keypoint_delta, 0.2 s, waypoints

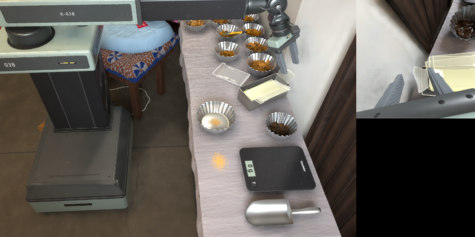R 417 766 938, 39 91 -16, -75 21 -63, 56. Camera 907, 0 75 66, 100 0 0

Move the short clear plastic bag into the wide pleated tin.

R498527500502499500503499500
